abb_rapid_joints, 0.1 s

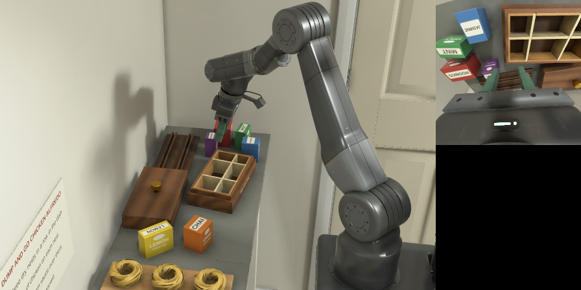R joints 43 44 73 10 53 -43, 470 -434 114, 21 -2 -98, 10 100 0, 42. Torso joints 511. Base. Camera 236 1139 1051, 13 -84 -52, -99 -16 0
MoveAbsJ [43.3,44.5,72.9,9.6,53.1,-42.8], vmax, fine, tool0;
g_MoveTo 42.3;
Set_torso [510.8];
Set_base [0.0,0.0,0.0];

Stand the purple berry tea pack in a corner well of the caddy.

MoveAbsJ [47.6,46.8,68.6,18.7,51.1,-55.0], vmax, fine, tool0;
g_MoveTo 51.3;
Set_base [0.0,0.1,0.0];
